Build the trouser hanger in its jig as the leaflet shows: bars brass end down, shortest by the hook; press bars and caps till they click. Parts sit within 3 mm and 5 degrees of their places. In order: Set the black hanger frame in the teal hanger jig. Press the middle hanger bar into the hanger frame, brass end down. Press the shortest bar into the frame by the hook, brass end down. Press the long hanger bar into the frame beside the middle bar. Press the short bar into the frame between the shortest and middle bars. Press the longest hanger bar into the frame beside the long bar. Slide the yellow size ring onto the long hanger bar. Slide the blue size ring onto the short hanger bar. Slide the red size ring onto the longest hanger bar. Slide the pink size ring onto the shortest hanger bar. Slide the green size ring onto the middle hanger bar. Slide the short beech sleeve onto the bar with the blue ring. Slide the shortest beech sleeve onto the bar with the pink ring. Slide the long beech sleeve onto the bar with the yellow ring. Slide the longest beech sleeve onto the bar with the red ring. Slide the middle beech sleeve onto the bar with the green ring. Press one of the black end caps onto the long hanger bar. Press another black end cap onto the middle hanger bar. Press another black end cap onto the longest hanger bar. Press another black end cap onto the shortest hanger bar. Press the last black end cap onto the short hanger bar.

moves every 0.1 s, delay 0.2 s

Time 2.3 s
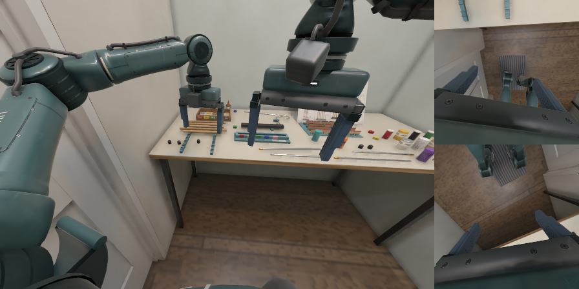C534 R530541303501600500406501535110e592499264 L486559355501600500594499466110e421516319 E521534

hold
R500498500 L500498500
R500491500e500491500 L500491500e500491500
R500483500e500482500 L500483500e500482500
R500476500e500476500 L500475500e500476500
R500472500e499476500 L500472500e501476500
R500473500e499476500 L500473500e501476500
R500477500e499477500 L500477500e500477500
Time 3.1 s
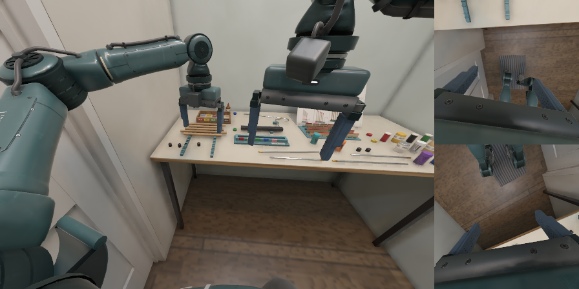C534 R530540303501600500406501535110e592499264 L486558355501600500594499466110e422516319 E521534

R500478500e500478500 L500479500e500478500
R500478500e500478500 L500478500e500478500
R500480500e500479500 L500480500e500479500
R500486500e502481501 L500486500e499481500
L500494500
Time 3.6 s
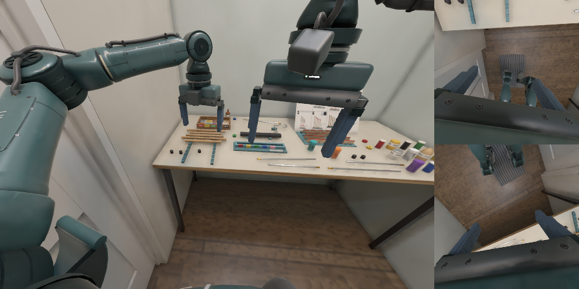C534 R530539303501600500406501535110e592498263 L486557355501600500594499466110e422516319 E521534

hold
hold
hold
hold
L506509515498506500460
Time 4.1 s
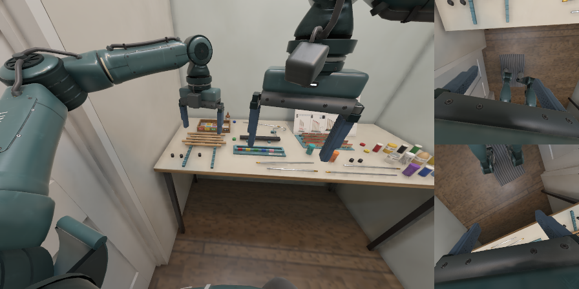C534 R530541303501600500406501535110e593499264 L486559355501600500594499466110e421516319 E521534

L511520530495513500460
L514527538493516500460
L514526537493516499460
L514525537494516499460
L513523535495515499500
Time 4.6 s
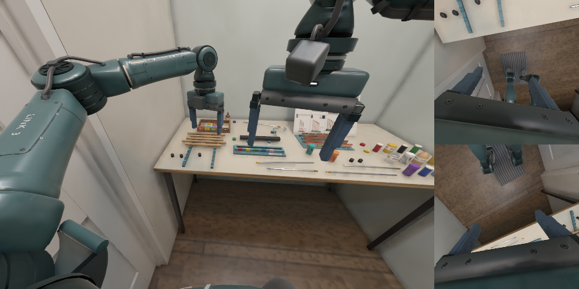C534 R530541303501600500406501535110e592499264 L490565365501600494588497453088e430520323 E521534

L509516522497510500500
L504506508499504500500
L500500501
hold
hold
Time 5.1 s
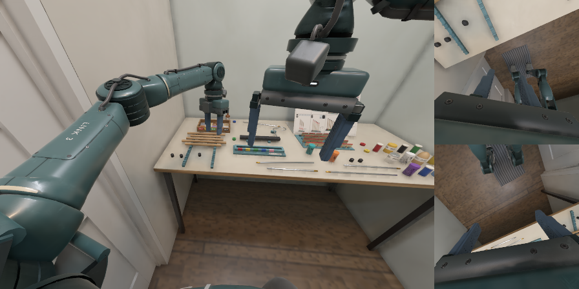C534 R530541303501600500406501535110e592499264 L495574378499599486577491437048e448528328 E521534

L503503500500502499500
L510511499501506497500
L520522497501513494500
L530532495502519491500e503524504
L538538493503524488500e504534504
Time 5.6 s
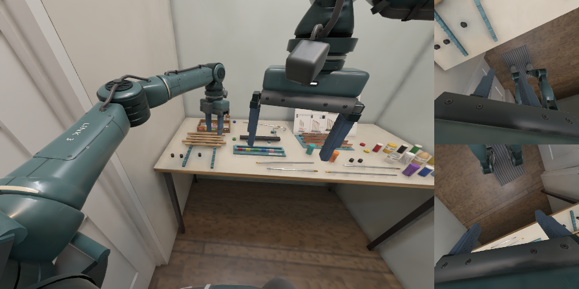C534 R530541303501600500406501535110e593499264 L496576378501599487574491434048e448528328 E521534

L544541491505527485500e505541504
Re500500500 L547540490507528482500e503544501
L546537489508527480500e502546499
L542530490509524480500e500544496
L536523493510520481500e498542493
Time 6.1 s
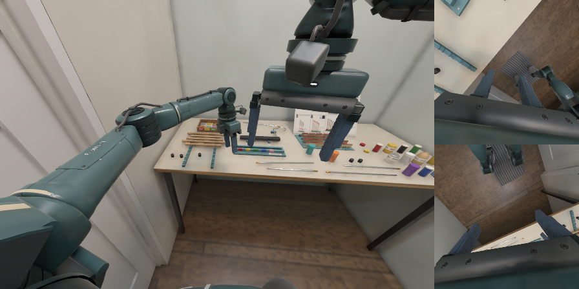C534 R530541303501600500406501535110e593499264 L514593375515598490542484411048e451546329 E521534

L530517496511515482500e497537493
L521512498510511486500e496530493
L513507499507507490500e497522494
L507504500504504494500
hold
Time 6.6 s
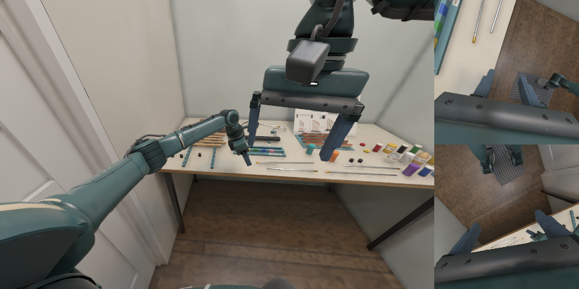C534 R530541303501600500406501535110e593499264 L533606372545589497501496400048e450566327 E521534

hold
hold
R499500500
R497501499499502502500
R492504498498505505500
R487507496496509508500e502501499
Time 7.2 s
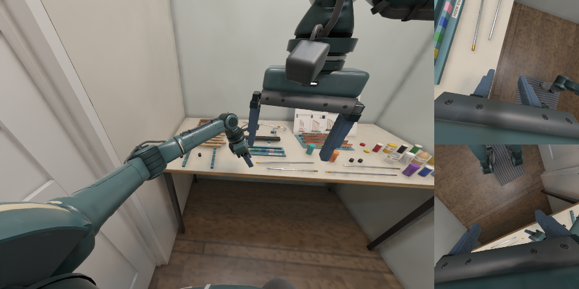C534 R530541303501600500406501535110e592499264 L535607372550587499497500400048e450569326 E521534

R482508495494513511500e502499498
R477508494492517514500e502501499
R472508493489521516500e504503500
R468507493486525518500e504504500
R464504494482530520500e505504500
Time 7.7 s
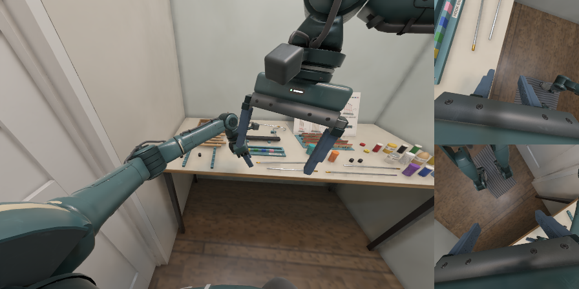C534 R522544301484599493415490552110e593499264 L535606372550587499497500400048e450569326 E521534

R462500497478535522500e506505500
R462496502473540523500e507505499
R465493509469543523500e507506499
R468490517464547522500e507506499
R474489527459550522500e507506500
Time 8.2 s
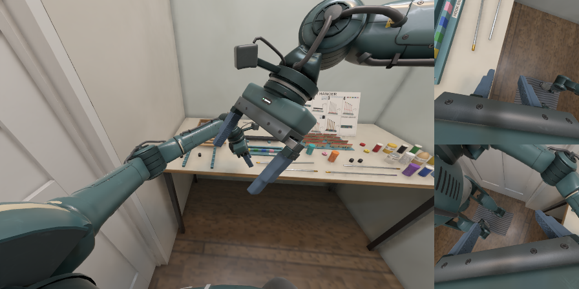C534 R504546298444581482461494592110e595501264 L535607372550587499497500400048e450569326 E521534

R483490537456551523500e508507499
R494495546453553523500e508507499
R506502553451553523500e507507499
R518511557450554523500
R531521558450554523500
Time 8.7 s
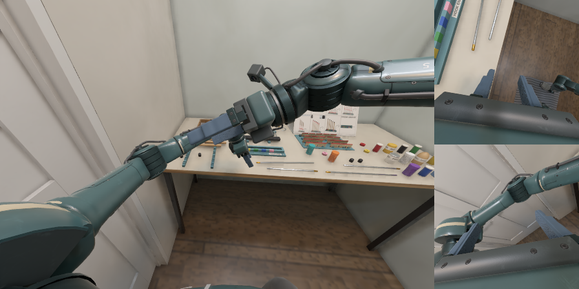C534 R492541313410544504533562571110e598504264 L535607372550587499497500400048e450569326 E521534

R543532555450555523500
R552541547453554522500
R559549537456553521500
R562553525460551519500e506506498
R564556514464550517500e504504499
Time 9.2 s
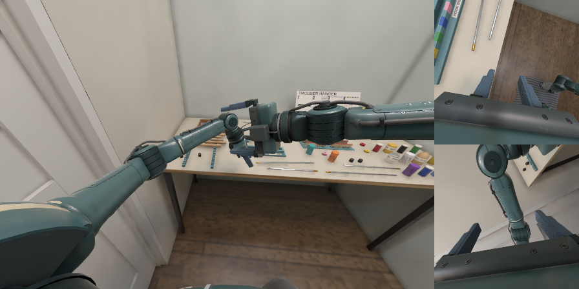C534 R509554341425537555517591462110e602507263 L535607372550587499497500400048e450569326 E521534

R562555502468547514500
R558550493472543512500e504503499
R553546486476539509500e502502499
R544539483480534506500e501502500
R536532481484529504500e501502500
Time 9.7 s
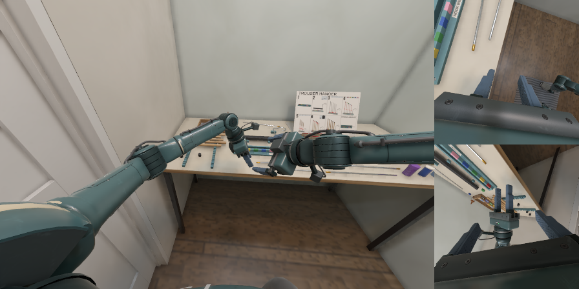C534 R537578348464560572450552431110e605511262 L535606372550587499497500400048e450569326 E521534

R529524483488523503500e501501500
R520516487491516502500
R512509492495509501500
R505504496498504500500
hold
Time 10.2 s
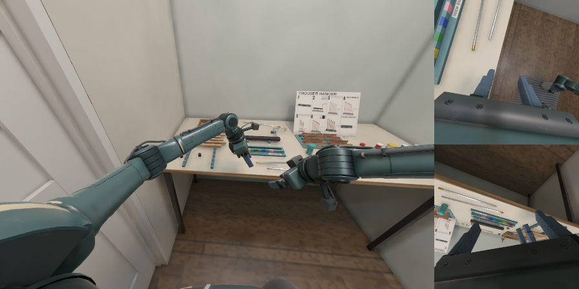C534 R558596339495580560413527458110e606512262 L535607372550587499497500400048e450569326 E521534

hold
hold
hold
R500499502500501500500
R501497507501503500500
R502492514502505500500
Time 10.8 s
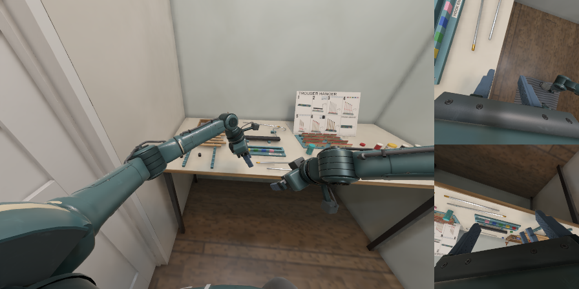C534 R559597338497581559412526460110e606512262 L535607372550587499497500400048e450569326 E521534

R503487522503509501500
R503482529505513502500e493505510
R504478534506516504500e492508512
R504474538506519505500e489508514
R503470540507522507500e486508516
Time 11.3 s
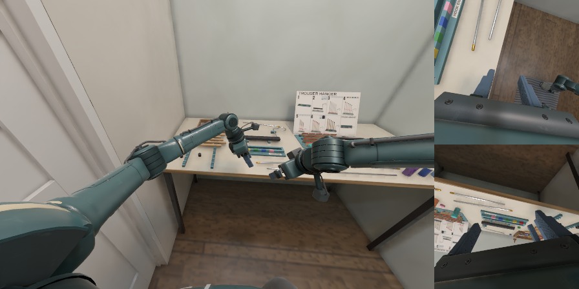C534 R560592347504578563407526473110e603512265 L535607372550587499497500400048e450569326 E521534

R502469538507525509500e484510518
R503467536507528512500e483512518
R503469531506530515500e481512518
R502473526504531517500e480514518
R502478519502532519500e479515518
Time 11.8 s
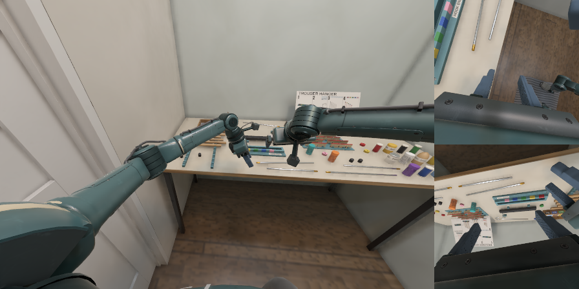C534 R562577366520573566402513516110e596517273 L535607372550587499497500400048e450569326 E521534

R502485512500532520500e479515516
R501493506497532521500e478516515
R499499500494532522500e478516513
R497506494492531522500
R496511489490529520500e481515509
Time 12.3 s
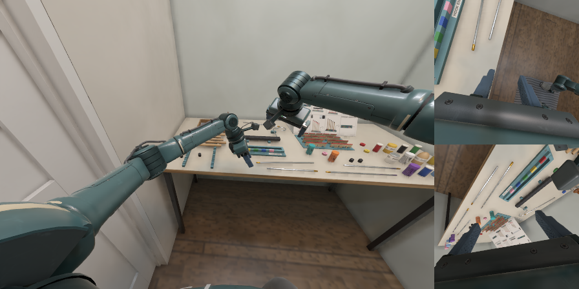C534 R562567375528581552428482567110e585525282 L535607372550587499497500400048e450569326 E521534

R493515486488527519500e480516509
R492517484487524518500e482515509
R490517483486521516500e482512506
R491516483487517513500e486510504
R491514485489514510500e489508503
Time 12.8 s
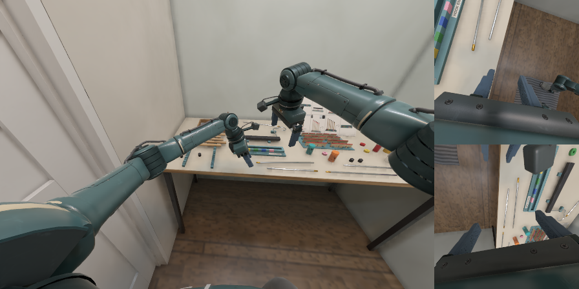C534 R560572369515596522479482596110e574532287 L535606372550587499497500400048e450569326 E521534

R493510488491511508500e491506503
R494507491493507506500
R497504495496504503500
R499502498
hold
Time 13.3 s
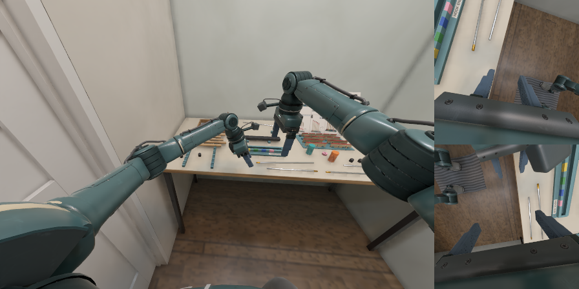C534 R556579362501600501504499600110e569537289 L535607372550587499497500400048e450569326 E521534

hold
hold
B501500500
B507500500
B517501500
B530502499
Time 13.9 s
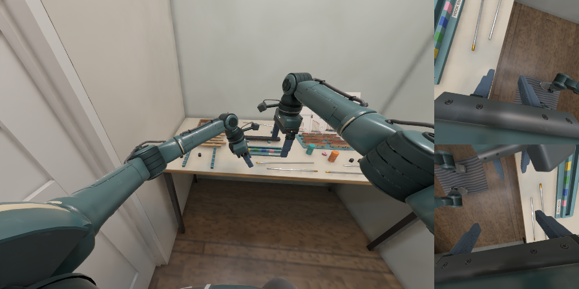C534 R556579362500600500505500600110e568537289 L535607372550587499497500400048e450569326 E521534

B541502499
B550503499
B557503499
B563504498
B567504498
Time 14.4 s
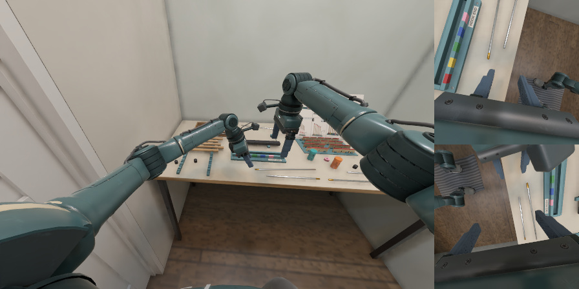C534 R556579362500600500505500600110e569537292 L535607372550587499497500400048e451569329 E521534

B570504498
B569503498
B568503498
B564503498
B559504499
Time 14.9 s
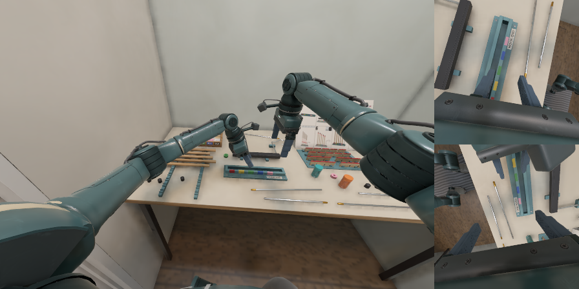C534 R556579362500600500505500600110e569537289 L535607372550587499497500400048e450569326 E521534

B552503499
B543503499
B534502499
B523501499
B511500500
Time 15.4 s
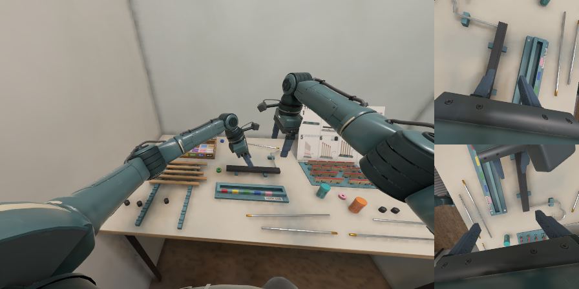C534 R556580362500600500505500600110e568537289 L535607372550587498497500400048e450569325 E521534

hold
hold
hold
hold
hold
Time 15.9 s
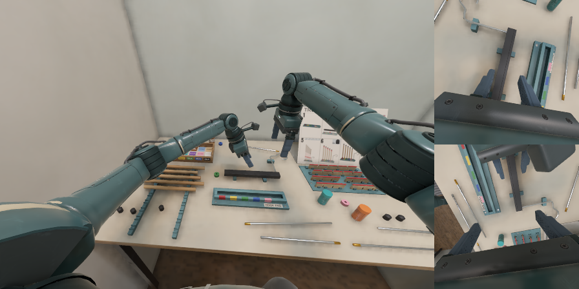C534 R556579362500600500505500600110e568537289 L535607372550587499497500400048e450569326 E521534

L500500500
hold
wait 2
E488508
E464523
E439539
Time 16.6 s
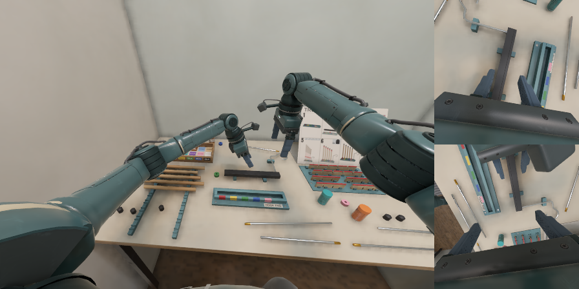C534 R556579362500600500505500600110e568537289 L535607372550587499497500400048e450569326 E521534

E428546
E440538
hold
hold
hold
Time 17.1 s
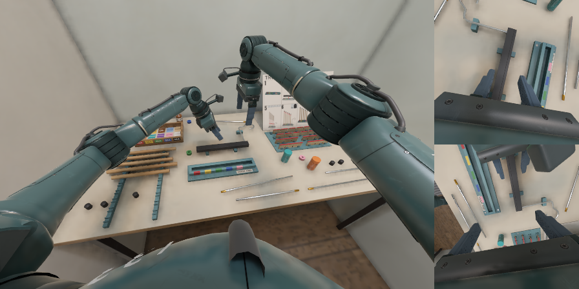C543 R523576372500600500482500598110e553534304 L501604377549587510520500402048e429566313 E508543

hold
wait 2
L500501500
L499507500500501500500
L499514501
L499515501500502500500
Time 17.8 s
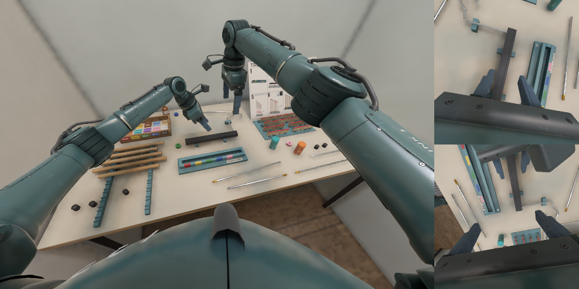C546 R511575374500600500474500596110e546532309 L488602377548587514529500404048e422564306 E503546

L500511501
L500507500
L500504500
hold
hold
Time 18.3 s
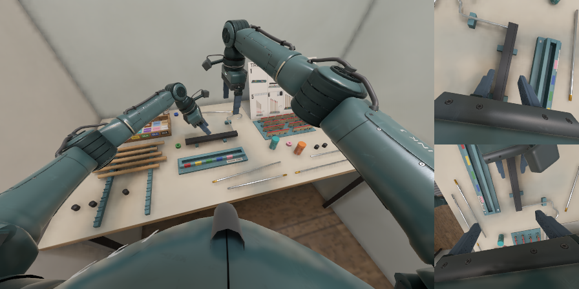C546 R511575374500600500474500596110e546532309 L488608377548587513527500404048e423567306 E503546

hold
L504508502
L507516504
L509520505
L508520505
L505523503
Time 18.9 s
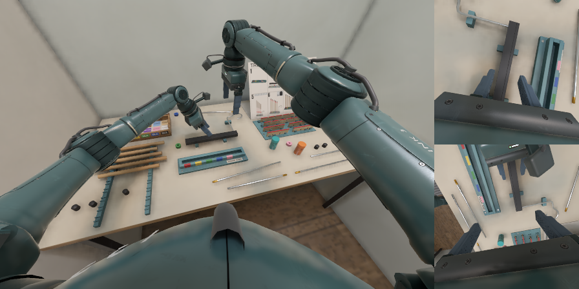C546 R511575374500600500474500596110e546532309 L489612378548587513527500404048e425568306 E503546

L502526500
L500521500500500500500
L500513500
L500505500
hold
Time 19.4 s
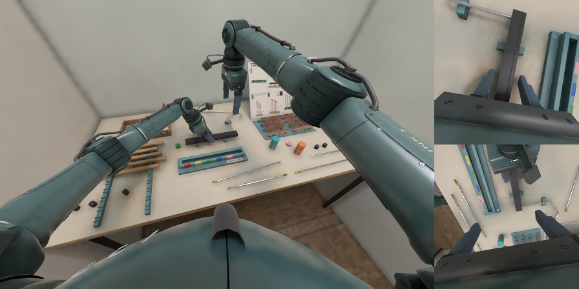C546 R511575374500600500474500596110e546532309 L491623380548587513527500404048e431572306 E503546

hold
hold
R500500500500500500460 L500500500500500500460
R500500500500500500460 L500500500500500500460
R500500500500500500460 L500500500500500500460
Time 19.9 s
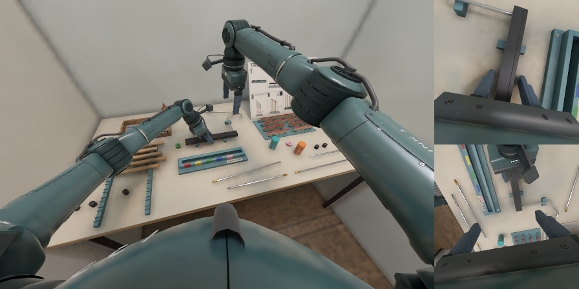C546 R511575374500600500474500596110e546532309 L491625380548587513527500404047e431572306 E503546

R500500500500500500460 L500500500500500500466
R500500500500500500460
R500500500500500500460
R500500500500500500468
hold
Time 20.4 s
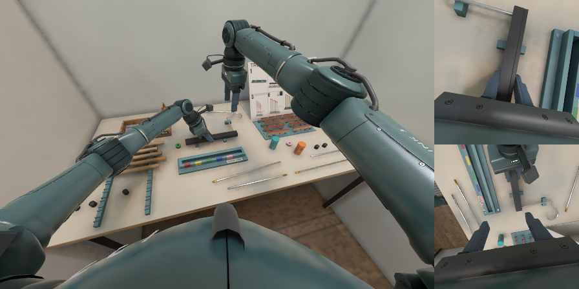C546 R511575374500600500474500596068e546532309 L491625380548587513527500404028e431572306 E503546

hold
hold
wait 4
L500498500
L500485501502500500500
L500472501506501499500
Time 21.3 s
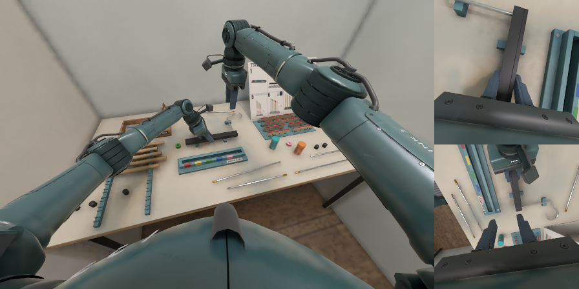C546 R511575374500600500474500596041e546532309 L491625380548587513527500404028e431572306 E503546

L501472502512502498500
L501481501517502498500
L502487501520502499500e473505490
L503488500520502500500
L503488499520502500500
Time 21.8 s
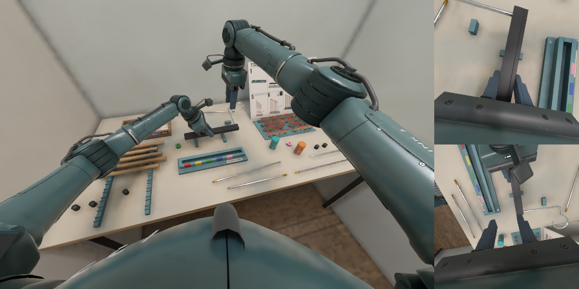C546 R511575374500600500474500596041e546532309 L492615380549582528525518405028e423572304 E503546

L503488499520502500500
L502487499520501501500
L503487498520501502500
L503487498520501502500
L502488498520500503500
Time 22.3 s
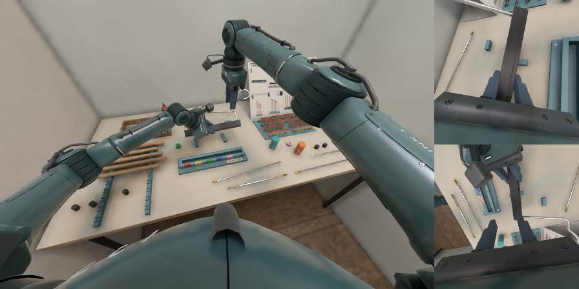C546 R511575374500600500474500596041e546532309 L493608379549569554522550416028e413575298 E503546

L502488497520499503500
L502488497520499504500
L502488497519498505500
L502487496519498505500
L503488495519497505500
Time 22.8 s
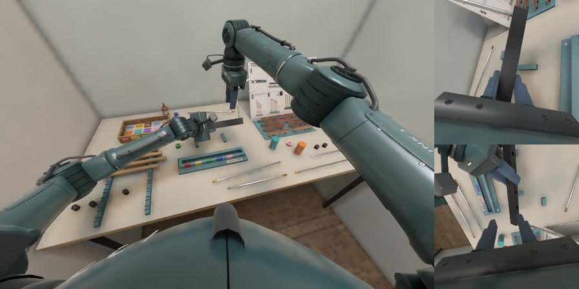C546 R511575374500600500474500596041e546532309 L494602378545549575517578439028e409581293 E503546

L503489494520497505500
L503490494519496506500
R500498498 L503490493519496506500
R502486490 L503491492519495506500
R504478480 L503493491518494507500
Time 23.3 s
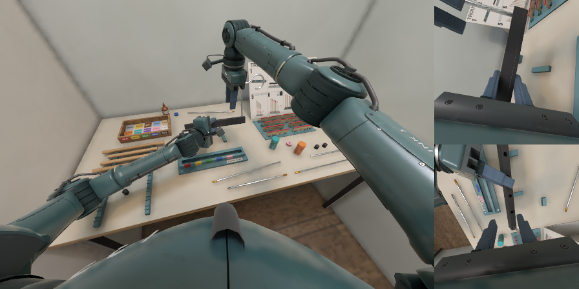C546 R510575374500600500474500596041e546532309 L496597375536525590510595469028e412590286 E503546

R505492473 L504494489517494507500
R505516472 L507495486515494506500
R503530480 L510501479510496503500
R501528490 L513504474
R500522495 L511505478501500500500
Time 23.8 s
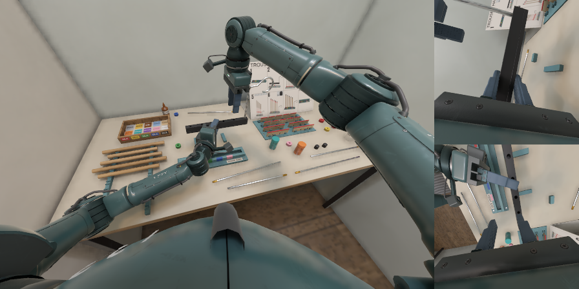C546 R513574363500600501473499596041e561536310 L499594369525502597501600498028e419599279 E503546

R500514498 L506503487
R500508499 L503502494
R500503500 L502501497
R500501500
hold
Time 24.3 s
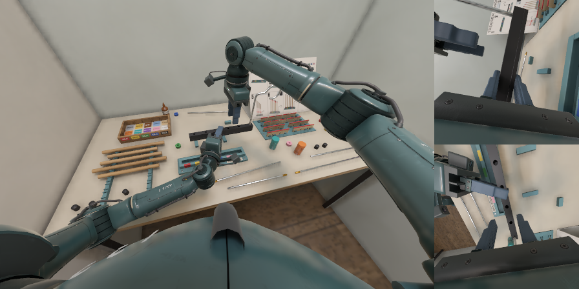C546 R513583361500600500474500596041e565542310 L503596361525500597500600500028e422604275 E503546

hold
hold
R498516500500499500500
R496530501e498512500
R496531501e499512499
R498520501
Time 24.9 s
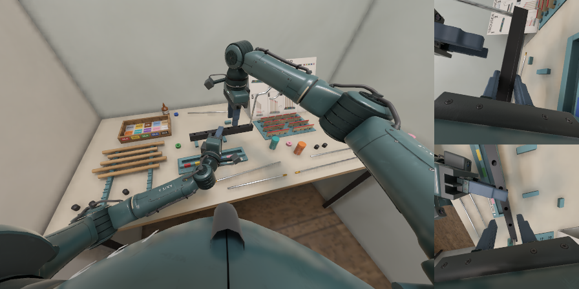C546 R512587361500600500473500596041e565543310 L503596361525500597500600500028e422604275 E503546

R500511500
R500506500
hold
hold
hold
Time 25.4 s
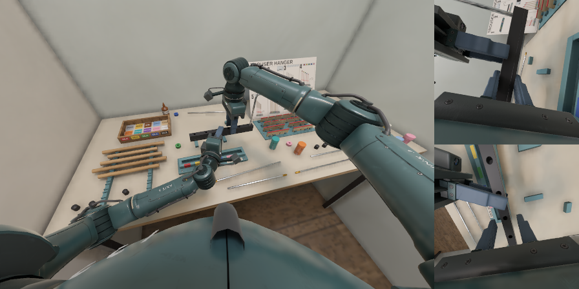C546 R511595362500600500473500596041e565548309 L503596361525500597500600500028e422604275 E503546

R500500500500499500460
hold
hold
hold
hold
hold
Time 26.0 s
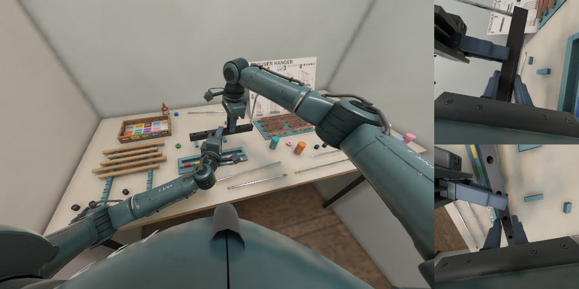C546 R511595362500600500472500596018e565548309 L503596361525500597500600500028e422604275 E503546

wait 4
L500500500500500500516
hold
hold
hold
L497500490
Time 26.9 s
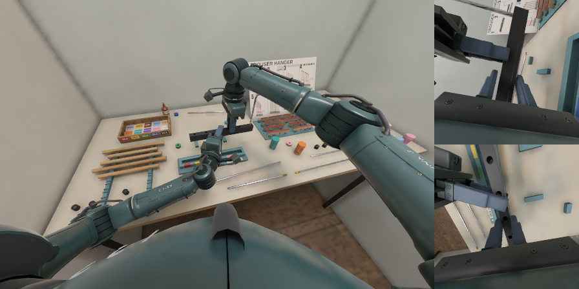C546 R511595362500600500472500596018e565548309 L503596361525500597500600500041e422604275 E503546

L493500474
L491500459
L491500452e483506475
R496500499500501500500 L494500451e486506475
R489503498500501501500 L496500455e490506477
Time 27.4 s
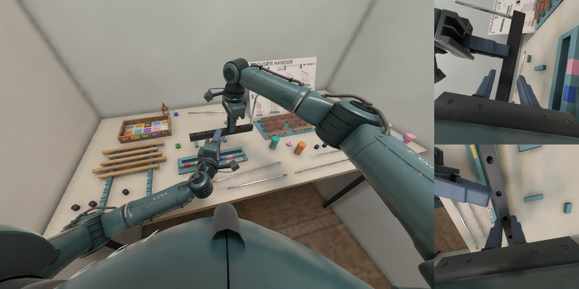C546 R511595362500600500472500596018e565548309 L501596351525501597500600500044e418605270 E503546

R480511497499501502500 L498500466
R474521497499501502500 L499500483
R476526497500501502500
R484524498500501502500
R492518499
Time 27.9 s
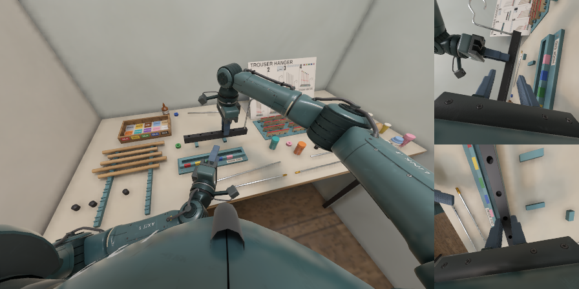C546 R504600361497600499473501596018e560550310 L499596332525500597500600500044e414608260 E503546

R495512499500500501500
R496507499
R498504500
hold
hold
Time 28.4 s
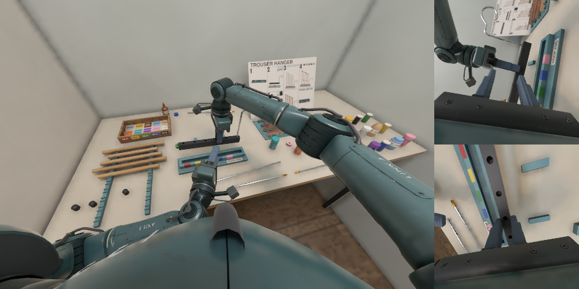C546 R499609360495600499474500597018e556555309 L499596332525500597500600500044e414608260 E503546

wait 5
R500499499
hold
R500499500
hold
R501500496
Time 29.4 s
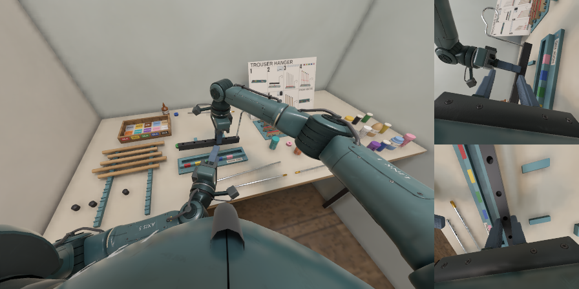C546 R499609360495600499474500597018e556555309 L499596332525500597500600500044e414608260 E503546

R503502488
R505504482
R505505480e519504498
R504506484
R503508489
R502511493
